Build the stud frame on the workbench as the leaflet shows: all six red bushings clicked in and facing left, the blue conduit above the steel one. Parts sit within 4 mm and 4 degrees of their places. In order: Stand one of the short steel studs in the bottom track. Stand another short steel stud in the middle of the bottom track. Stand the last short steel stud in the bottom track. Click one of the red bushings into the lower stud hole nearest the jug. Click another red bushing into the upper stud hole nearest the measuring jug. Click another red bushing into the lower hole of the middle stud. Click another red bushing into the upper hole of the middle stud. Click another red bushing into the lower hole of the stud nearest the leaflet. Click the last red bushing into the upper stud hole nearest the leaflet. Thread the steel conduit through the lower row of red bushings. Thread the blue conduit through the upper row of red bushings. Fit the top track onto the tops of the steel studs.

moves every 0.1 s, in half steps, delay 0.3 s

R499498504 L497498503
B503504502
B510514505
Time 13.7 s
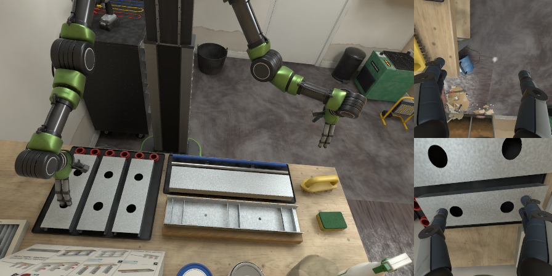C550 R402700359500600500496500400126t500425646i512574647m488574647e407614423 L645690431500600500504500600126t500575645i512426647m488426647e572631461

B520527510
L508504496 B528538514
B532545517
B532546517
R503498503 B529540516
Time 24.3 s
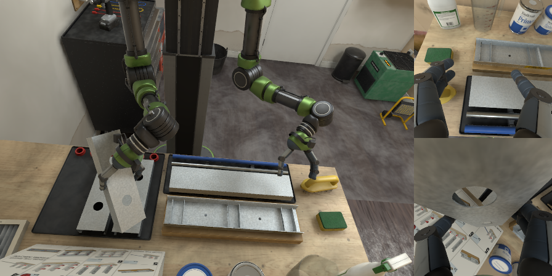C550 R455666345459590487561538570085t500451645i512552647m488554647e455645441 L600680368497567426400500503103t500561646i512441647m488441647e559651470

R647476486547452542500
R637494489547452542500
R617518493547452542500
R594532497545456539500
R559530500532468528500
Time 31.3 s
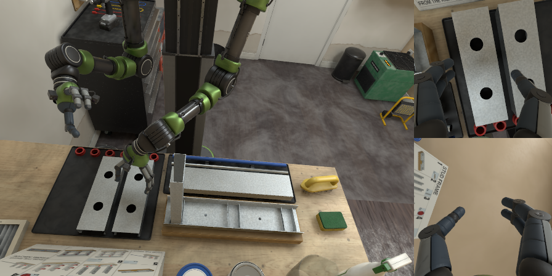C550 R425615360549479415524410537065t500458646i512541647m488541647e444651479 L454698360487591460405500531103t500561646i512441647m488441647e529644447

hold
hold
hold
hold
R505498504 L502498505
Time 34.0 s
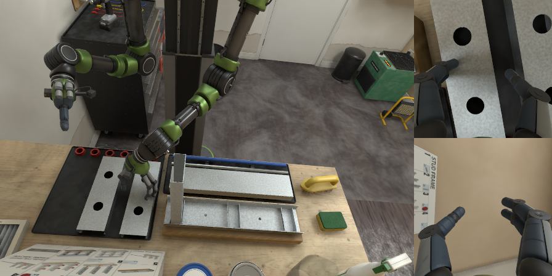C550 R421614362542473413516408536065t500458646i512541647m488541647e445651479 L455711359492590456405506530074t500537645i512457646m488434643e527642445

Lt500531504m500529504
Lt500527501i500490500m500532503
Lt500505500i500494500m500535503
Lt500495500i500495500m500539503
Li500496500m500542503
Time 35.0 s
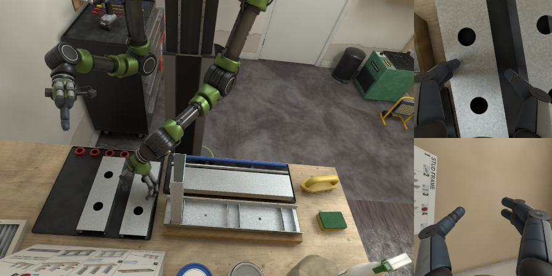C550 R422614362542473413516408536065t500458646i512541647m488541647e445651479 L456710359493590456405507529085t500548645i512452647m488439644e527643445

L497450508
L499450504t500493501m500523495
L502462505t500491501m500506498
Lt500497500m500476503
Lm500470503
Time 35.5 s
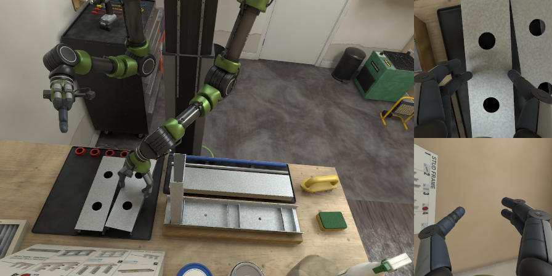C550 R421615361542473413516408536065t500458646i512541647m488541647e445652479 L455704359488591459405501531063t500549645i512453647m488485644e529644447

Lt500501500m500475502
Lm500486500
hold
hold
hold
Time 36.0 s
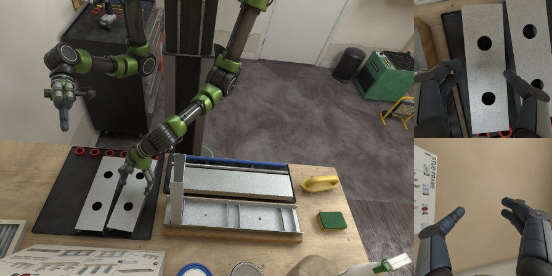C550 R421614362542473413516408536065t500458646i512541647m488541647e445651480 L455702360487590459405500531075t500547645i512453647m488457647e530644447

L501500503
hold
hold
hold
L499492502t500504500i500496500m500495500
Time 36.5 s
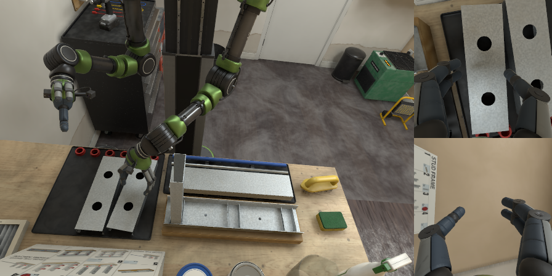C550 R421614362542473413516408536065t500458646i512541647m488541647e445651480 L455702360487590459405500531076t500547646i512453647m488454647e530644447

L499486502t500513500i500488500m500487500
L497480503t500513500i500488500m500487500
L497478503i500491500
L497478503
L497478501
L499484502
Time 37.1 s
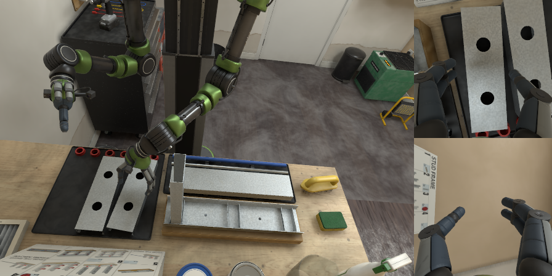C550 R421614362542473413516408536065t500458646i512541647m488541647e445651480 L454700360487590459405500531100t500559646i512442647m488442647e529644447

hold
hold
hold
hold
hold
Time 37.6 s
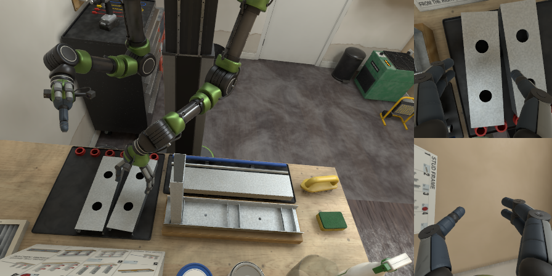C550 R421614362542473413516408536065t500458646i512541647m488541647e445651480 L454697360487590459405500531102t500560646i512441647m488441647e529644447

L501498509502512501500
L500498513502524501500
L500498513502524501500
L501498509500516500500
hold
L501498504
hold
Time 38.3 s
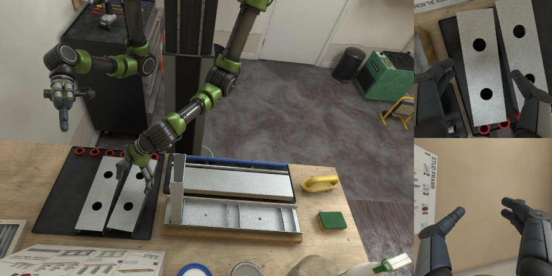C550 R421615362542473413516408536065t500458646i512541647m488541647e445651480 L454697361483591462408500540102t500560646i512441647m488441647e529643446

hold
hold
L504530501t500503500i500497500m500497500
L504560501500502500500
L506578502
L504576501
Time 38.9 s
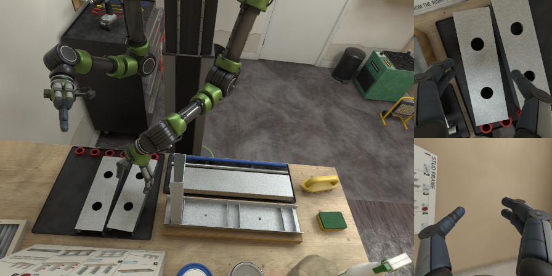C550 R421614362542473413516408536065t500458646i512541647m488541647e445651480 L453697362482591462409500542103t500560646i512441647m488441647e529643446

L504566501
L502556501
L504538501
hold
L503508503
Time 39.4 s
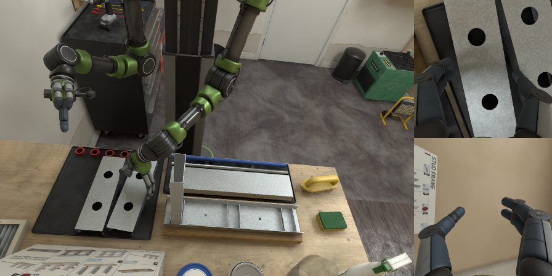C550 R421615361542473413516408536065t500458646i512541647m488541647e445651480 L454711361482591462409500542108t500563646i512438647m488438647e528642444

hold
hold
L501498503t500496500i500503500m500503500
Lt500488500i500511500m500511500
Lm500511500
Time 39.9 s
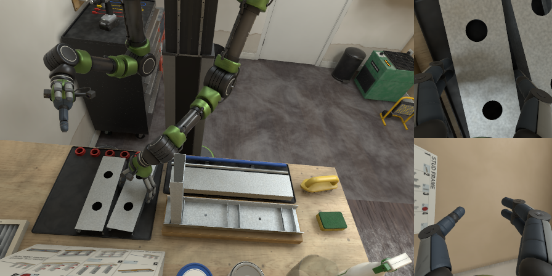C550 R421614362542473413516408536065t500458646i512541647m488541647e445651480 L454715361482591462409500542108t500563646i512438647m488438647e528642444

Lt500503500i500511500m500511500
R503498503 Lt500493501i500507501m500504501
Lt500471499i500522501m500516501
Lt500450492i500532498m500530497
Lt500449489i500540496m500537495
Lt500450487i500545493m500541492
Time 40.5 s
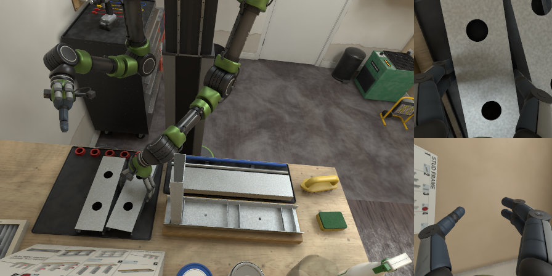C550 R421615362542473413516408536065t500458646i512541647m488541647e445651480 L454715361482591462409500542093t500558646i512445647m488450647e528642444

Lm500542492
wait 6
L502494501
L501474503
L501450503
L501430503
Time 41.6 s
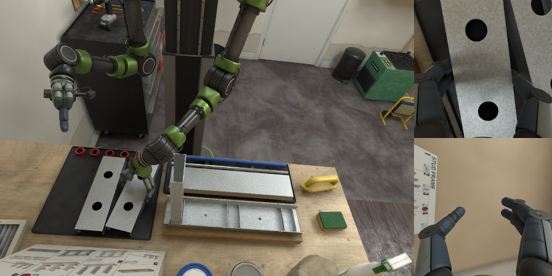C550 R421615362542473413516408536065t500458646i512541647m488541647e445651480 L454715361482591462409500542088t500552645i512444647m488449647e528642444

L503424503
L501440503
hold
hold
L502494501
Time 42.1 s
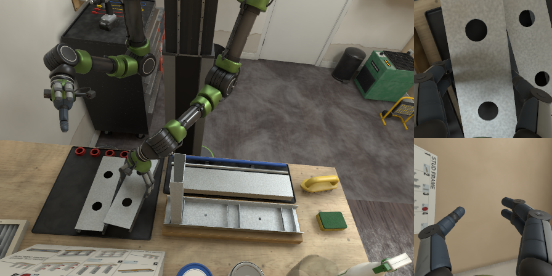C550 R421614362542473413516408536065t500458646i512541647m488541647e445651480 L454704362482591462409500542088t500552645i512444647m488449647e529643446

hold
hold
hold
hold
L514466520515496518500
L527436537530492536500
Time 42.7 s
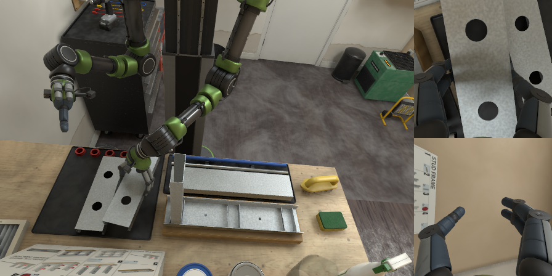C550 R421615362542473413516408536065t500458646i512541647m488541647e445651480 L454703361482591462409500542088t500552645i512444647m488449647e529643446

L544412556545492552500
L556404569552494557500
L572404578556496558500
L585406585559496555500
L602412585560494551500
L617420582560492547500
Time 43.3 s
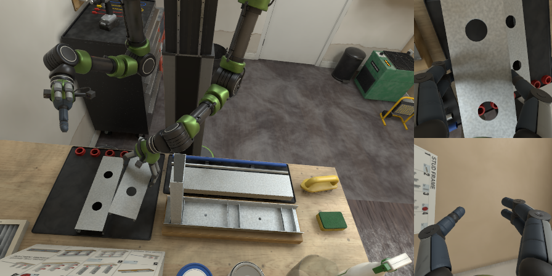C550 R421615362542473413516408536065t500458646i512541647m488541647e445651480 L459690370460590482412468535088t500551645i512444647m488449647e539647452

L633430574560486540500
L644440566561480536500
L651448553563472531500
L654454539565466527500
L652456515565460521500
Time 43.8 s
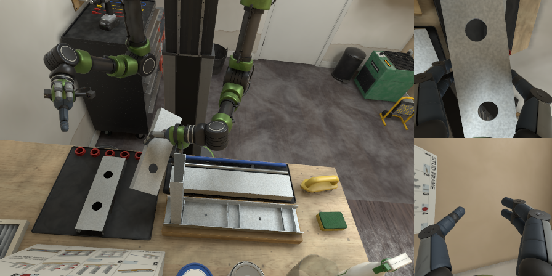C550 R421615362542473413516408536065t500458646i512541647m488541647e445651480 L479674386433574511427432510088t500551645i512444647m488449647e549651464

L646458488562456518500
L637460455559450512500
L630462425558448510500
L622466401552448508500
L613470385549450507500
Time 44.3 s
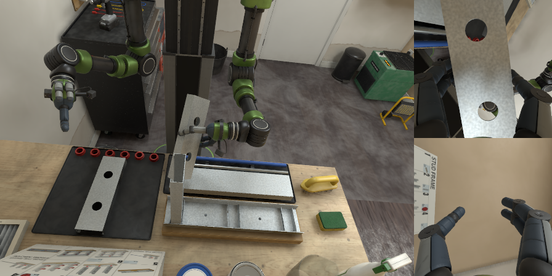C550 R421614362542473413516408536065t500458646i512541647m488541647e445651480 L508665390418555519443427463088t500551645i512444647m488449647e553651471

L604476373545452505500
L599480365542456506500
L592488361541458504500
L585498356543460505500
L575516359549462505500
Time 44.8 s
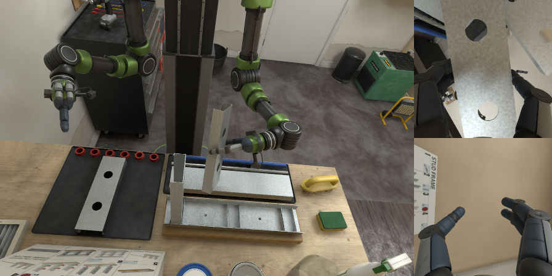C550 R422614361542473413516408536065t500458646i512541647m488541647e445651480 L530659370411545507465444425088t500551645i512444647m488449647e558649459

L567532371554464504500
L548530407542472502500
hold
hold
hold
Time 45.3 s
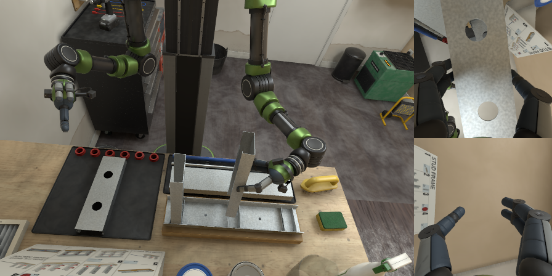C550 R422614361542473413516408536065t500458646i512541647m488541647e445651480 L545661343409541499488470405088t500551645i512444647m488449647e567642440

hold
hold
hold
hold
L500498500
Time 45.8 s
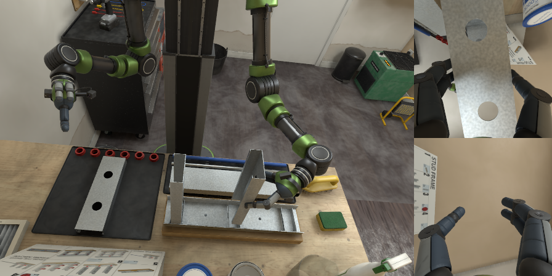C550 R422614362542473413516408536065t500458646i512541647m488541647e445651480 L548663339409541497493477403088t500551645i512444647m488449647e567641438

L498498499
hold
hold
hold
hold
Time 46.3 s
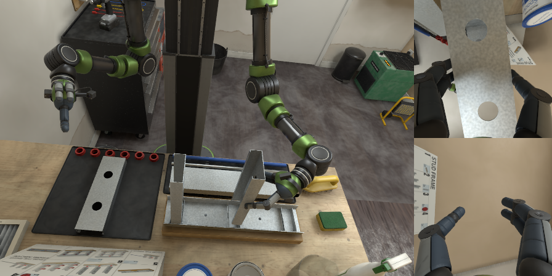C550 R422614361542473413516408536065t500458646i512541647m488541647e445651480 L548663338409541497493477403088t500551645i512444647m488449647e567641438

L501512504
L501528504502500501500
L500540506
L501546504
L501548504
L499546504
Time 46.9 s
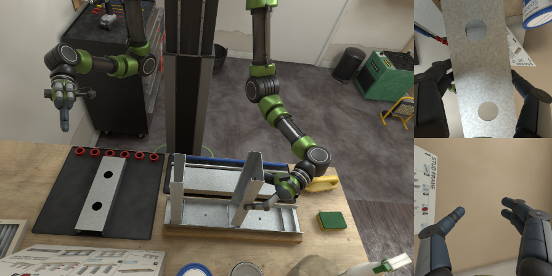C550 R422614362542473413516408536065t500458646i512541647m488541647e445651480 L547666338409541497493478403088t500551645i512444647m488449647e568641437

L499534504
hold
hold
hold
hold
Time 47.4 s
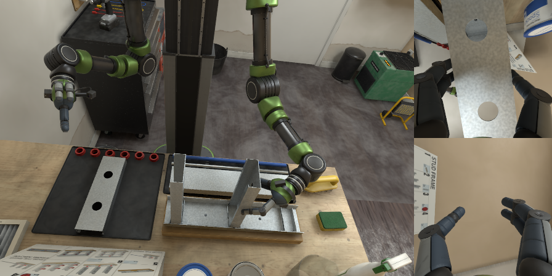C550 R422614362542473413516408536065t500458646i512541647m488541647e445651480 L547674338409541497493477403088t500552645i512444647m488449647e568641437

hold
L501502503500500500500t500474498i500523500m500521499
Lt500500501i500500501m500500501
Lt500501500i500499500m500499500
Lt500502500i500497500m500497500
Lt500502500i500497500m500497500
Lt500509500i500492500m500492500
Lt500511501i500492500m500491500
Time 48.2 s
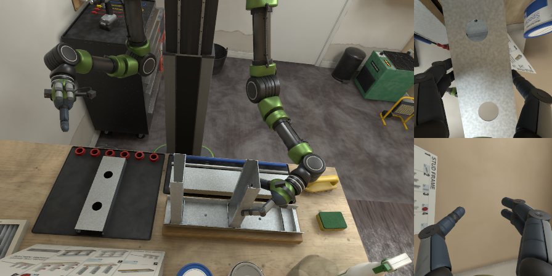C550 R421614362542473413516408536065t500458646i512541647m488541647e445651480 L548674338409541497494478403093t500555645i512443647m488448648e568641437

Lt500507500i500496499m500493499
Lt500502500i500501499
Li500502500
hold
Lm500499500
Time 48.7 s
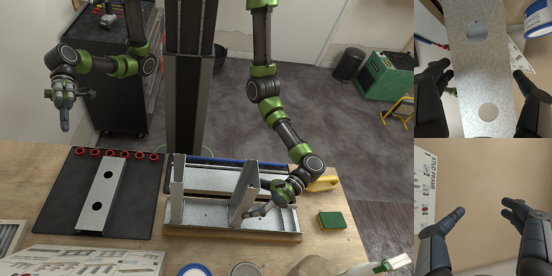C550 R422614362542473413516408536065t500458646i512541647m488541647e445651480 L548675338409541497493478403111t500565645i512435647m488438647e568641437

L516490503
L545476503
L574462513493502495500t500495501i500503500m500503500
L591454532485504488500t500478502i500515502m500516502
L587452567471508479500t500496501i500502501m500503501
L571454610458514470500t500480500i500516501m500516501
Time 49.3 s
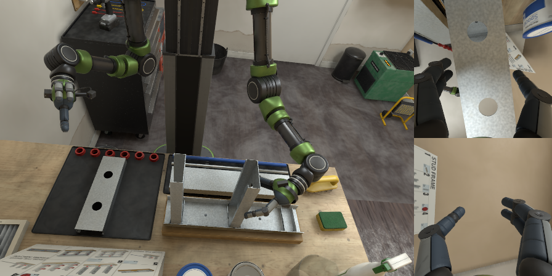C550 R421614362542473413516408536065t500458646i512541647m488541647e445651480 L553672339409541497493477403109t500564645i512437647m488437647e570640436

L538456645449522463500t500509498i500496498m500495498
L500458663450530457500i500496498m500495498
L451458652451540453500
L401458624454548450500
L359458586457554449500t500502500i500498500m500498500
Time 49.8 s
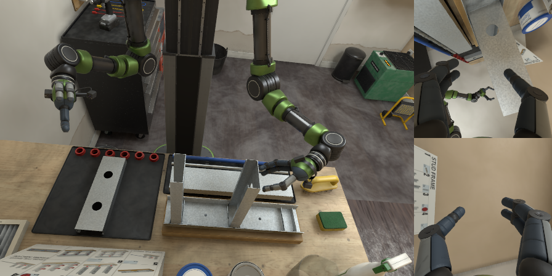C550 R422614362542473413516408536065t500458646i512541647m488541647e445651480 L565664358418557492478456413093t500555646i512445647m488445647e568646451

L333460553460556450500
L321462528462554453500
L315466513462550457500
L313472506463546461500
L313480502463544466500
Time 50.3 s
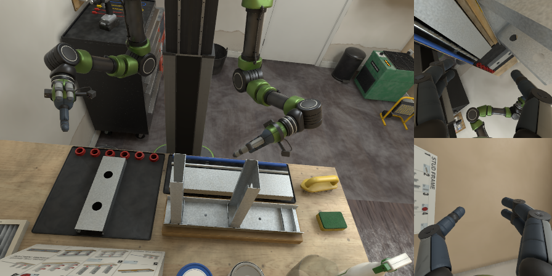C550 R421614362542473413516408536065t500458646i512541647m488541647e445651480 L541657375440580496436450442103t500561645i512440647m488440646e557650463

L312488499462542470500
L310498497463540474500
L312510493463536474500
L313522489464532477500
L314532485463528478500
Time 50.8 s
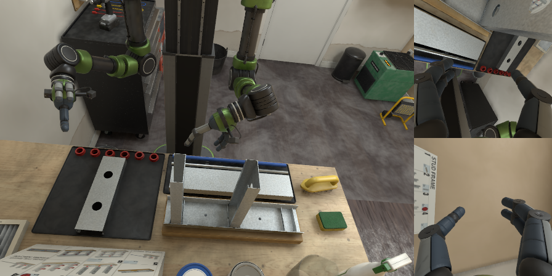C550 R421614362542473413516408536065t500458646i512541647m488541647e445651480 L506654375460591489412458476103t500561645i512440647m488440647e550650461

L317544484465524479500
L322554482466520482500
L325566479466516482500
L332576477465514484500
L337586474464512483500
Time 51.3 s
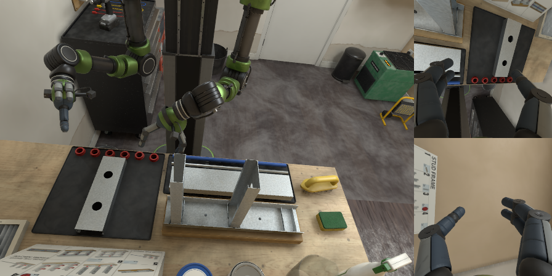C550 R421615362542473413516408536065t500458646i512541647m488541647e445651480 L472660371471592475404471501103t500561645i512440647m488440647e540648455

L345598475464510483500
L354610476462510482500
L365624480458510481500
L381638483452510479500
L408624489458508481500
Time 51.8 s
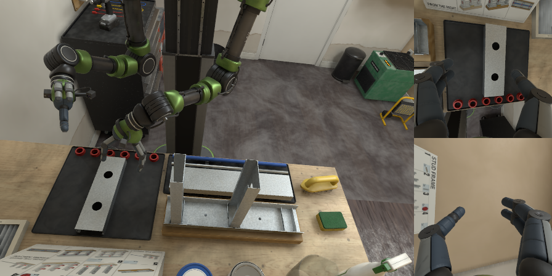C550 R421615362542473413516408536065t500458646i512541647m488541647e445651480 L441677364480588456402485514103t500561645i512440647m488440647e527644450

L444584497470506487500
hold
hold
hold
hold
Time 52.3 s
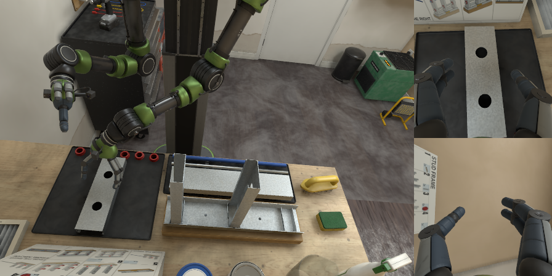C550 R421615362542473413516408536065t500458646i512541647m488541647e445651480 L424697361487577438402500520103t500561645i512440647m488440647e514638447

hold
hold
hold
hold
L502498505
